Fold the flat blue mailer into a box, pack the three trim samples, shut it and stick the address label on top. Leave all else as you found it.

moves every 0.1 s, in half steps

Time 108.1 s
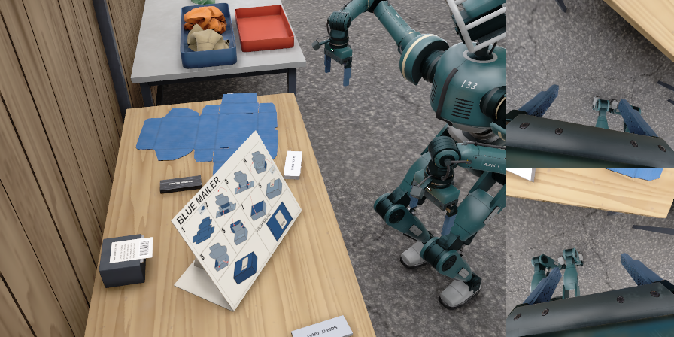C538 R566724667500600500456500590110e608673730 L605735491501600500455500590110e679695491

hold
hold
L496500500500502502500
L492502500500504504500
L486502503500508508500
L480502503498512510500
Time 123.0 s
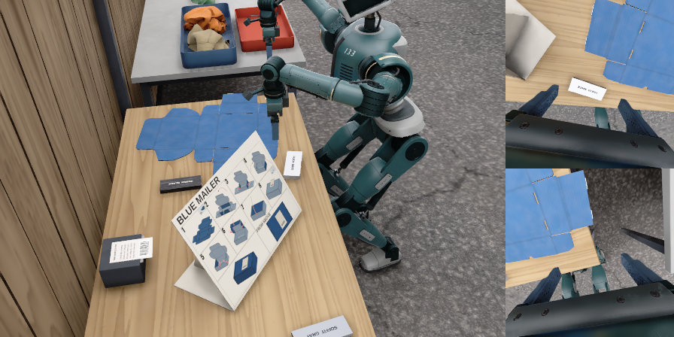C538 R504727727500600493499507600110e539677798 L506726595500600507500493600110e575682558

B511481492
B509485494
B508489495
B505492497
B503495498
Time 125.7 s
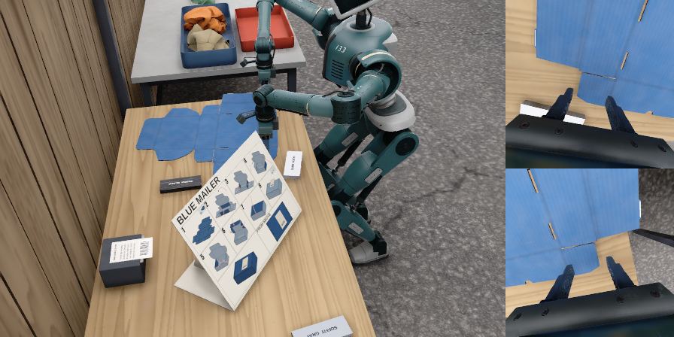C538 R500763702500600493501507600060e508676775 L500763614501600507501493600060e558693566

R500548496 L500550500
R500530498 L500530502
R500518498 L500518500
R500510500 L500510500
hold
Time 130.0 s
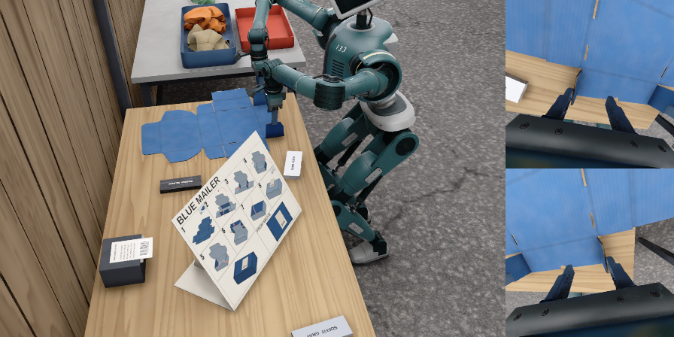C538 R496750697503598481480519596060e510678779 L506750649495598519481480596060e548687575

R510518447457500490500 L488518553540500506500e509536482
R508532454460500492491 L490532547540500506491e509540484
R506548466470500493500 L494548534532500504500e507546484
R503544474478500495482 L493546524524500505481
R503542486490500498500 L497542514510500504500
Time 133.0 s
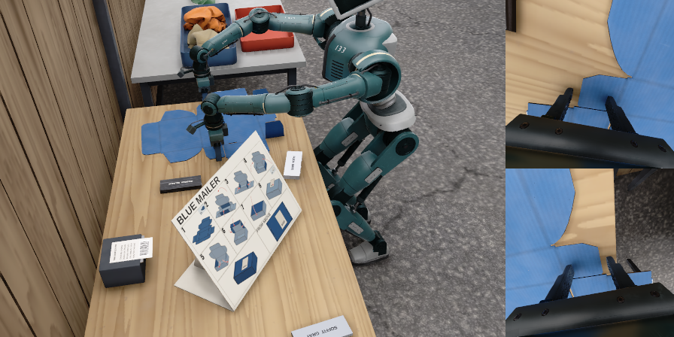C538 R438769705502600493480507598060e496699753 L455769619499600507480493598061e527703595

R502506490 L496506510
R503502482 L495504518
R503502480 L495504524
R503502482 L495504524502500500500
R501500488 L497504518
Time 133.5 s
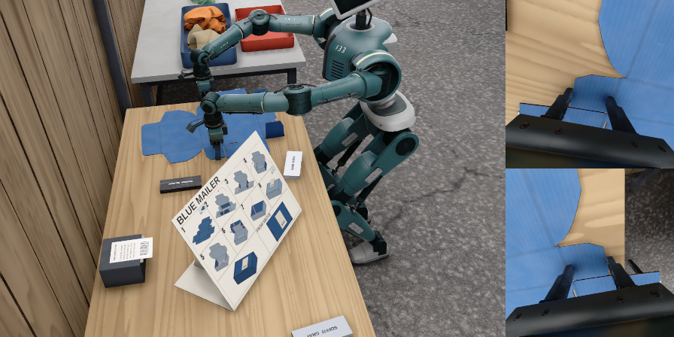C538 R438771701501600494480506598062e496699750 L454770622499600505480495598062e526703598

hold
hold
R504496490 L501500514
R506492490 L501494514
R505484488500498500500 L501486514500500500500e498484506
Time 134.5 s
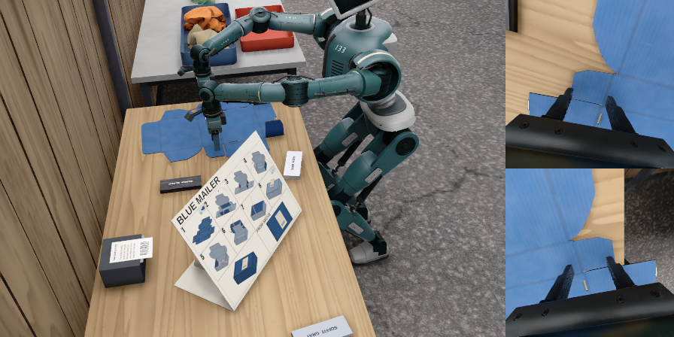C538 R439762698499600502480498598060e497694745 L454762626501600498480502598061e524697603

R507464470494500498500 L493464528504500502500
R506466468486500499500 L494466534514500503500
R506470462476500495500e504490508 L494470538524500505500
R508474458468500494500 L492474540532500506500
R510480453464500494500 L490480547536500506500
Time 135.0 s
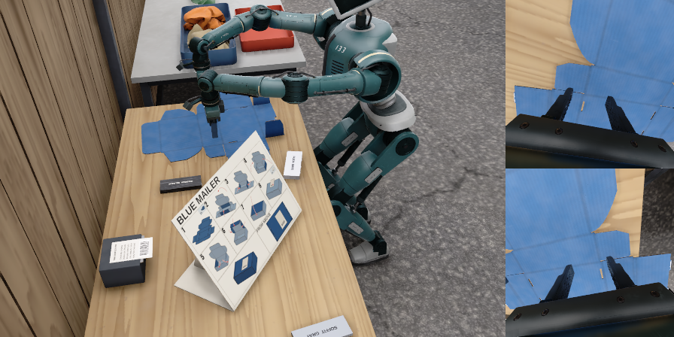C538 R441754689502599489480511597060e497692745 L452754634498599511480489597061e524696603

R510488451464500492500 L490488549536500506500
R510502451464500492500 L490502549536500508500
R508514454464500494490 L490514545536500508490
R506528466472500495500 L492528534528500505500
R503540476480500497480 L495540524520500503483
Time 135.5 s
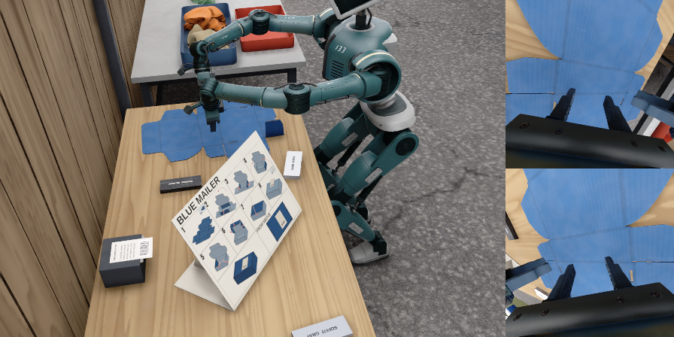C538 R444754677509590457482544588055e496699750 L449754647491590543482456588053e525704599

R501546486492500498500 L497546514508500502500
R502546494504500500500 L498548506496500500500
R502540494506500502500 L498540506
R500534494506500502500 L498532506494500500500
R500518496 L500518504
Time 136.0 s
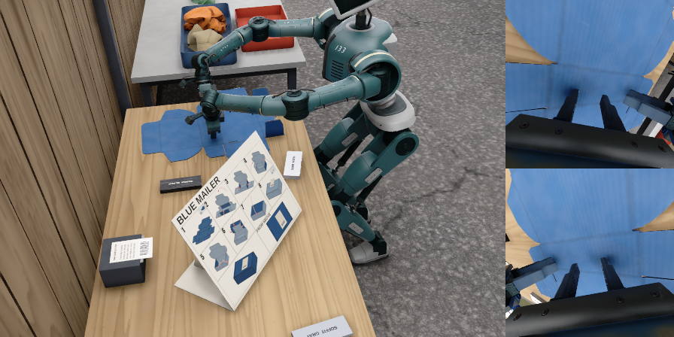C538 R444766673509589455482546587040e496705747 L448766650491589545482454587040e524709601

R502498498 L500500502
R502464494502500500500 L498466506498500498500
R502430492504500502500 L498432510496500498500
R500410510510500502500 L504410490490500498500e498440506
R502412536516500503520e508434508 L514410467484500497520
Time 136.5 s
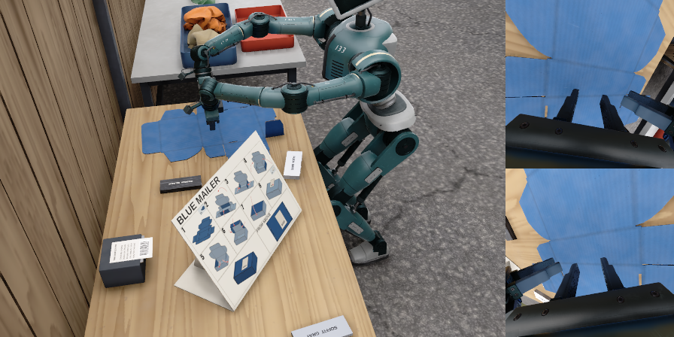C538 R444754673508591459482542589040e496698746 L449754651492591541482458589040e524702602

R529438559518500503500 L546436456482500495500
R560470573520500503500 L582470454480500495500
R564500587520500503500 L591496444480500497500
R553516594518500503500 L583512434482500497500
R535532598516500501500 L568532423486500495500
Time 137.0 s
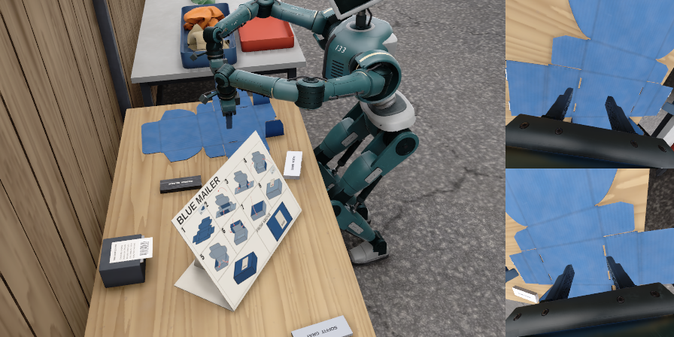C538 R456747694504597476480524595060e502686766 L467746636494597524480476595060e535691586

R521544599514500499500 L556544415486500495500
R513552600514500499500e523508561 L550550412486500497500
R511554600514500501500e525508557 L548550412488502497500
R511550598512500503500e527512557 L548550412488502497500
R510550594512500501500e524516551 L546552418488500497500e546510464
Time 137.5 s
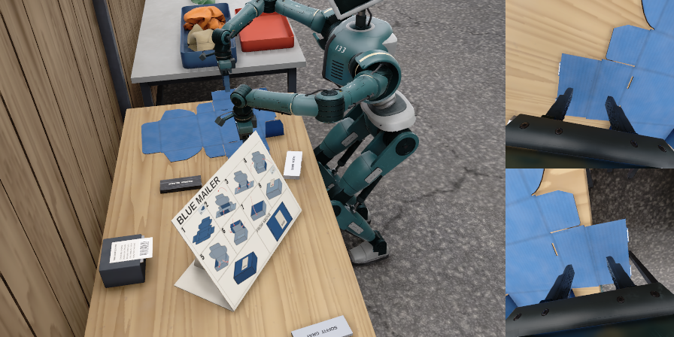C538 R460760721502599488480512597060e508688783 L482759612497599512481488597060e549695571

R509552568510500500500e516518533 L533552442490500496500
R506554538506500500500e505518514 L518550467494500498500
R501538516 L507538486
R500518504 L504520496
R502504490 L498506508
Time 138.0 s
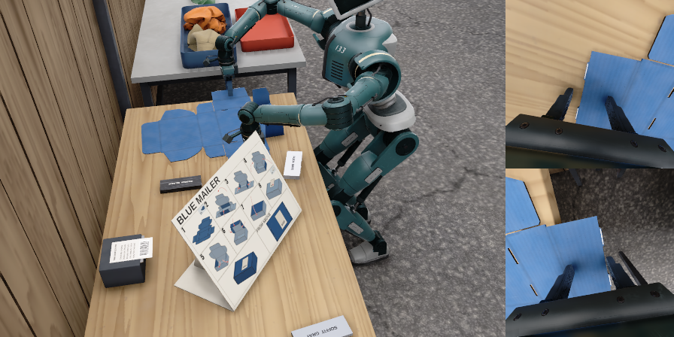C538 R461770731502600493480507598060e510692788 L487770604499600507480493598060e553698568

R503502482 L497504518
R503500478 L495504524
R503500482 L495504524
R501500486500500500500 L497504520
hold
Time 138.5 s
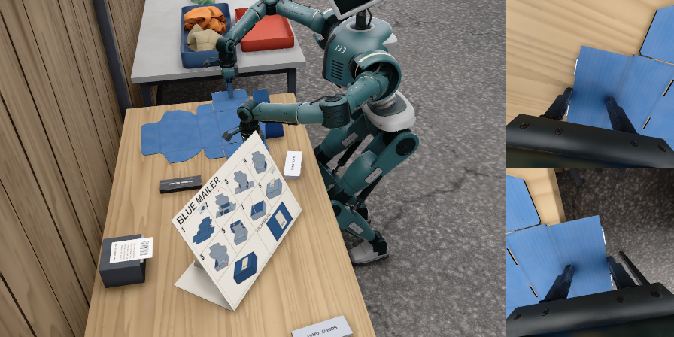C538 R462771728501600495481506598062e509692786 L486770606499600504480496598063e551698569

L497502516
hold
R503498488
R503494488 L495498514
R503490488496500500500 L493494512
R503484488500500500500 L495484512502502500500
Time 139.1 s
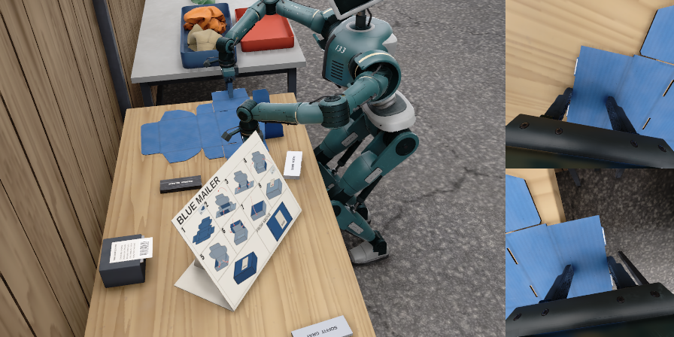C538 R462770728501600495481505598062e509691786 L486770606499600504480496598063e551698570

R503476486504500502500 L497476516498502500500
R503470480506500502500 L495470520494500500500
R505468476506498502500 L493468526492500498500
R506466468504498502500 L494466534496502498500
R508464462 L492464542
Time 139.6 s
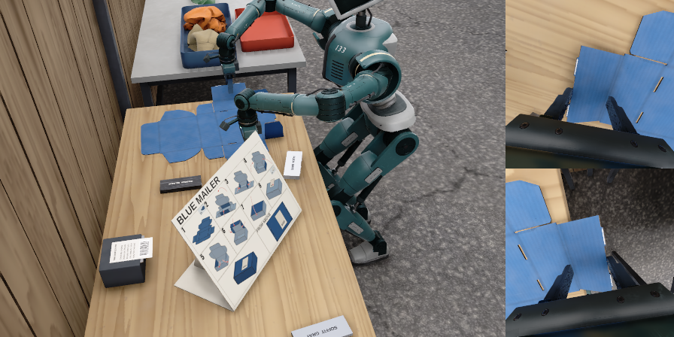C538 R462763727499600504481496598063e508686782 L485763607501600496480504598063e548693573

R510466455490498496507 L490466549510502502506
R510472451480498495500 L490470553520500505500
R510478449470500493500 L489478555532500506500e510502492
R510476453464500492500 L490478551538502508500e515508485
R510476453462500492510 L490478553540502508510e513516485
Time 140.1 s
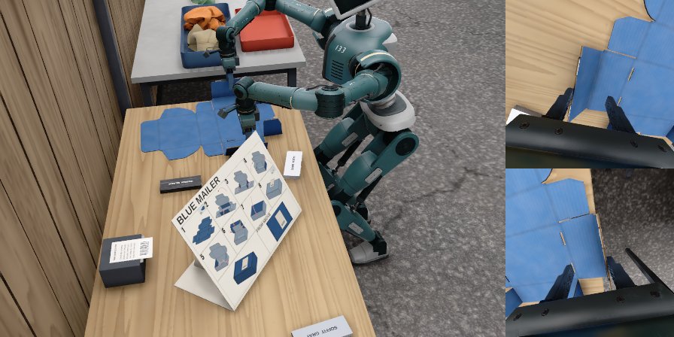C538 R464753715503599486481514597060e508686782 L483753619497599513481487597060e548692573

R510484449462500494500 L490484553540500506500e511518487
R508496450464500494491 L488498553538500506497e508524490
R508506452464500494500 L490510553536500506500
R506522460470500495500 L492524544530500507500
R506534468480500497500 L492532534522500505500
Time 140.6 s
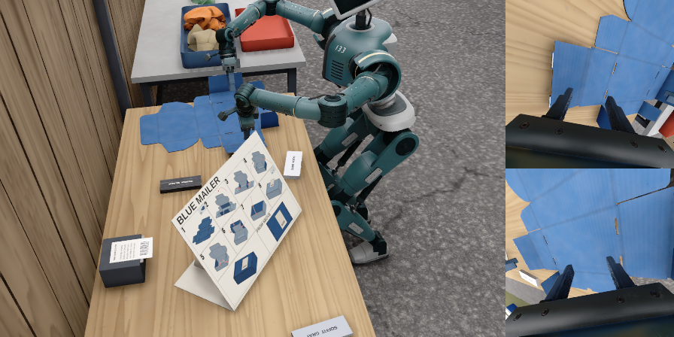C538 R467753702509589455483545587060e509694786 L480753632492589544483455588060e550699570

R505538476492500498500e492512490 L495538524508500502500
R501542484504500500500e489502482 L497540518498500500500
R500540490506500502500 L499540512494500498500
R502538492506500502500 L498538508
R502522496 L498524504498500500500
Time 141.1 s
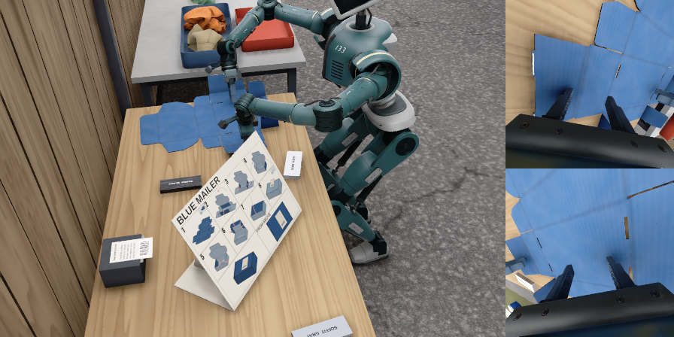C538 R468764697509589455483546587060e506697783 L479764637492589545483454587060e547703572

R500504500504500500486 L500506498496500500486
R497484516514500503500 L503482486484500497500
R493468530528500505475 L505466470472500495473
R492464546536500506500 L508466454466500494500
R491478559538500506479 L511480439462500492477
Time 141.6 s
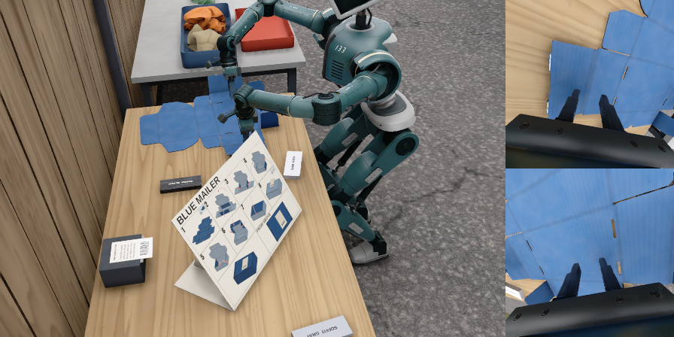C538 R467759703505596472481528594032e506690780 L480759631495596528482471594033e545697574

R488514575542500508500 L514514425458498492500
R484542579542500508477e497482484 L516540423456500492476e494484508
R490534551528500505500e497490486 L510534449472500493500e492490508
R495510518 L501510482490500498500
hold
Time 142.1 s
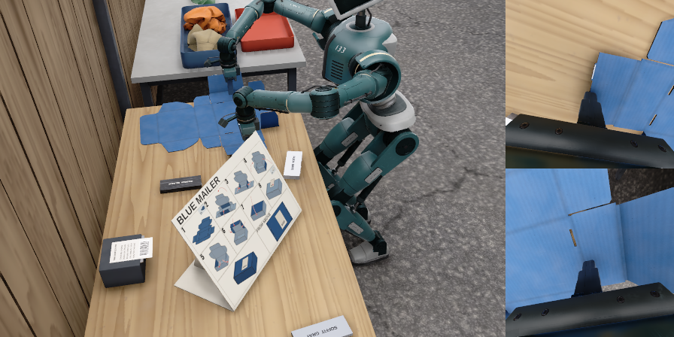C538 R464764718500600500481500598000e506686778 L483764616500600500481500598000e545693576

R500496498504500502500 L500496502496500498500
R504478490522500505500 L499476512480500495500
R505454478538500506500 L497454522462500494500
R506442468538500506500 L494442534462500494500
R508446460532502506500 L492444542468500494500
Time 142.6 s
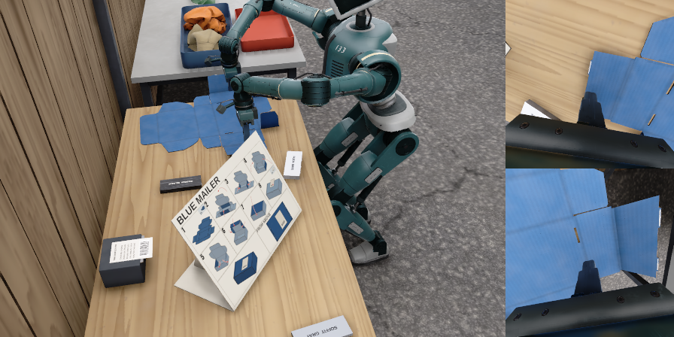C538 R465756714496598521481478596000e504679765 L482756621504598478481522596000e537686586

R510452453526502505500 L490452549474500493500
R510460451522500505500 L490462549478500495500
R506478468 L494480532488500499500
R502496492502500500520 L500496508498500500520
R497510518492500496500 L503510482510500502500
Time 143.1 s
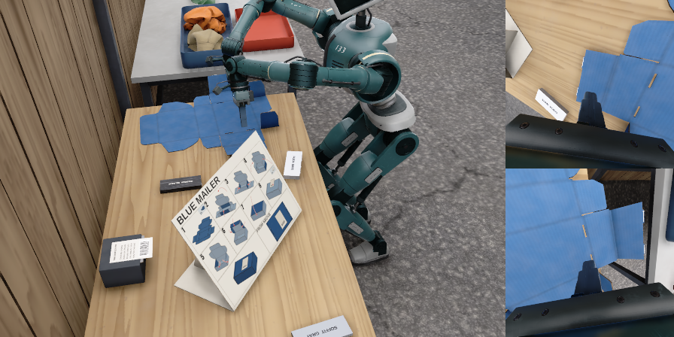C538 R466748705493593536482463591000e503675750 L481747630507593463482537591000e530682599

R492520536482500497540e505506560 L506520464520500503540
R490530545470500495540e508514586 L510530453530500505538
R492536544464498494540 L510534453536500508540
R494536534466498494540 L506534466534500508535
R497522520472500493540 L503522478528500505500
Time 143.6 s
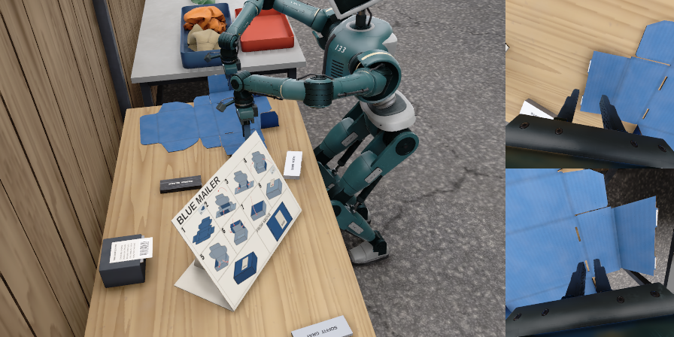C538 R464756715497599511480489597021e505680771 L483755619502599490481511598044e541688580

R500474504482500495539 L500474494518500503500
R504428492490502498500 L497426512508500502500e512468501
R511414485494510500500 L492412532504500502500
R521430483496524500540 L482430551502500500540
R533460482498546498540e516466499 L471468573502500500540
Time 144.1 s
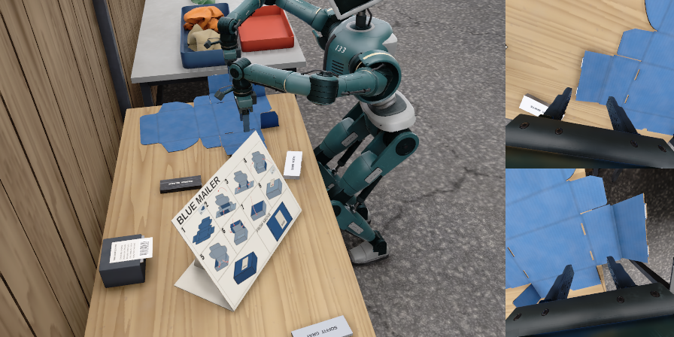C538 R467741713499600500489500599066e509677776 L481740625500600499481501598069e542683582

R545486482500566498534 L464498590500500500540
R551500482500576498500 L462512594498500498532
R553504481500578500500 L461514596
R553504483500580500500e514472497 L461512596
R555502481500580498500e516468493 L466512590
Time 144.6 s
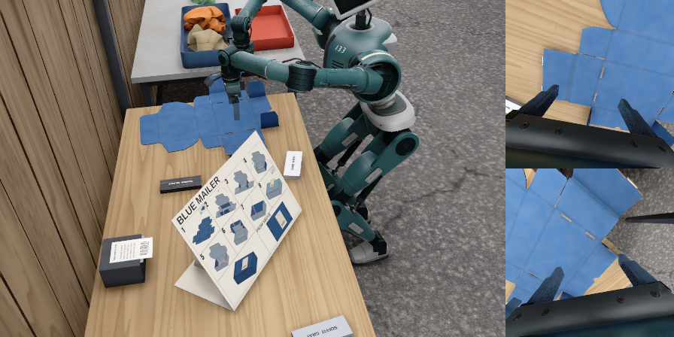C538 R479740709499600500548500587100e513669776 L471742647501600499481502598109e527684602

R555502481500578498500e516470491 L479508555
R553504481500578500500e516472489
R553502481500578500500e517468487 L500500498500500502500
R549502484498572498500e517470485
R530502491498546498500
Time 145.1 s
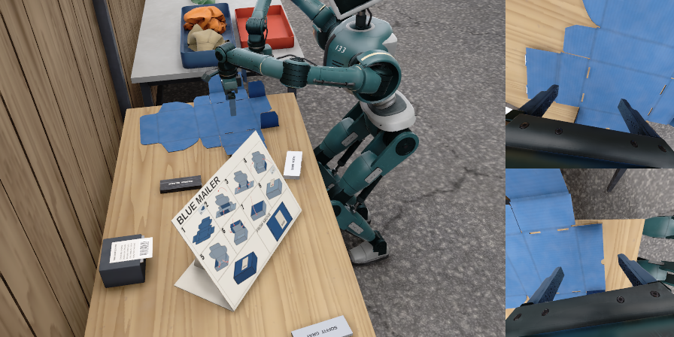C538 R493740704500600500595500532100e517661772 L468743657501600498481502598110e525685609

L498500500
R502500500500502500500
R500500500
hold
hold
hold
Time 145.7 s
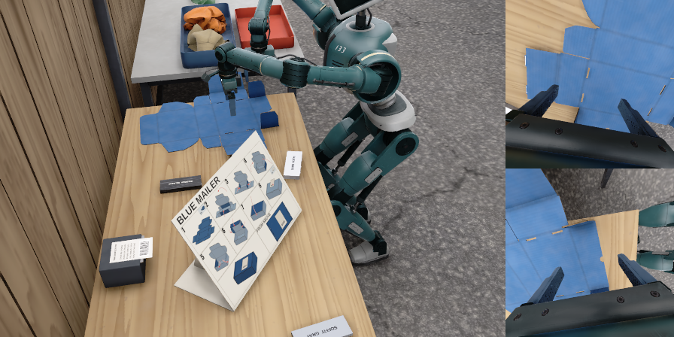C538 R496740703500600500598500519100e518660772 L468743657500600498481502598110e525685609

R454502510498468502460 L485508483502500500460
R409504522496436504500 L472516465504500500460
R391506527494424504500 L464520458504500500460
R393504527494424504500e477546513 L466518460504500502461
R395504527494424506500e476542503 L466518460504500502500
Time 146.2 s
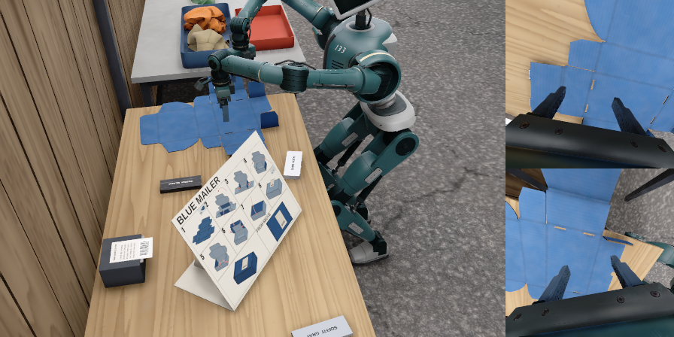C538 R475741708499600495576504565071e512670776 L461746649500600502481498598081e524689607

R395504527494424506500e474542495 L466520460504498502500
R393504527494424506500e471542485 L468524463504498502500
R393504527494424506500e469542471 L470528463504500502500
R393506527494422506500e468544459 L472532467504500502500
R397512525494424506500 L477536471504500500500
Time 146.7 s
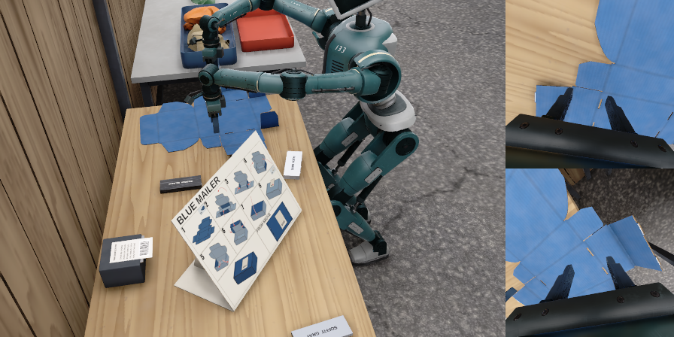C538 R449743715501599489521510597060e504682770 L453753640499600505480494598060e523695607

R417536524494440506500 L485542481
R439566521496458504500 L494550490
R465588518500478504500 L496546496
R484598511 L498540496
R496584506 L500534498
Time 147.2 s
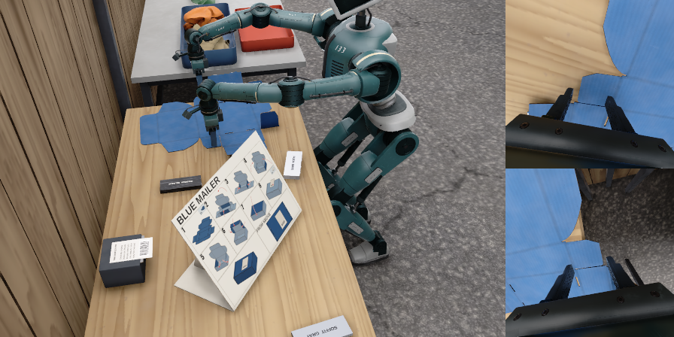C538 R432762721503599487480514597060e498697761 L450765636499600507480493598060e521702608

R498562500 L500528500
R500536498 L500520500
R500516498 L500512502
R502504492 L498506510
R503502482 L497506520
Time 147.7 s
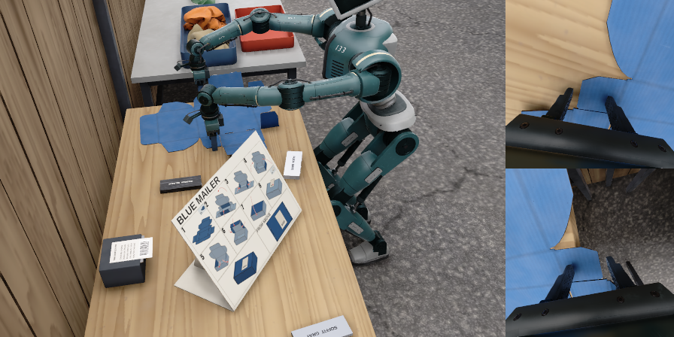C538 R432771721503599487481514597060e497702761 L450770636499600506480494598061e521705609

R505502476 L495506528
R503500478 L493504530
R501500486 L495504522
hold
L499504518
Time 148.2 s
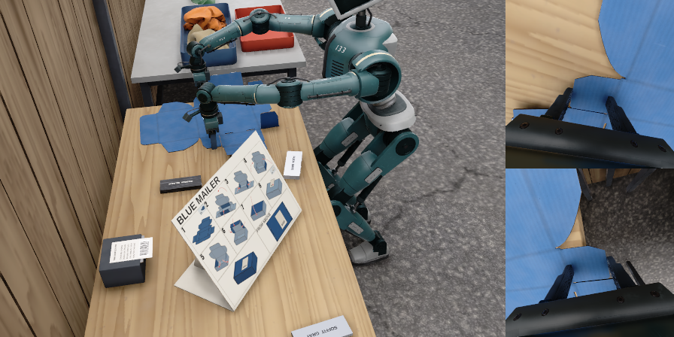C538 R433771718502599488481512597062e497702759 L449770639500600504479496598062e520705612

hold
R503498486 L499504516
R505494480 L501502512
R507490470500498500500 L502500504
R510492451502498500500e497486470 L505500486
R513496437504498500500 L507500470
